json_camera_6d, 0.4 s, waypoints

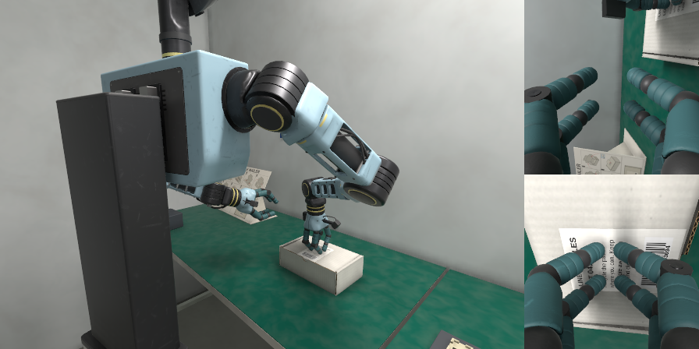R 193 256 925, 9 96 26, -74 24 -63, 7, tips 19 -14 131, 19 10 130, -19 10 130, -19 -14 131. L 29 112 936, 83 25 50, -25 97 -6, 26, tips 19 22 131, 19 -21 131, -19 -21 131, -19 21 131. Base. Camera 1337, -2 -98 -19
{"right": {"position": [0.193, 0.256, 0.925], "rotation": [0.666, 0.130, -0.734, -0.740, 0.239, -0.629], "gripper": 0.007, "thumb": [0.019, -0.014, 0.131], "index": [0.019, 0.010, 0.130], "middle": [-0.019, 0.010, 0.130], "ring": [-0.019, -0.014, 0.131]}, "left": {"position": [0.029, 0.112, 0.936], "rotation": [0.502, 0.080, -0.861, -0.254, 0.965, -0.058], "gripper": 0.026, "thumb": [0.019, 0.022, 0.131], "index": [0.019, -0.021, 0.131], "middle": [-0.019, -0.021, 0.131], "ring": [-0.019, 0.021, 0.131]}, "base": [0.000, 0.000, 0.000]}

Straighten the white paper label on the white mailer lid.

{"right": {"position": [0.171, 0.272, 0.907], "rotation": [0.667, 0.126, -0.734, -0.740, 0.230, -0.633], "gripper": 0.034, "thumb": [0.019, -0.014, 0.131], "index": [0.019, 0.037, 0.135], "middle": [-0.019, 0.035, 0.135], "ring": [-0.019, -0.013, 0.131]}, "left": {"position": [0.030, 0.113, 0.937], "rotation": [0.501, 0.080, -0.862, -0.258, 0.964, -0.061], "gripper": 0.036, "thumb": [0.019, 0.026, 0.131], "index": [0.019, -0.026, 0.131], "middle": [-0.019, -0.026, 0.131], "ring": [-0.019, 0.026, 0.131]}, "base": [0.000, 0.000, 0.000]}
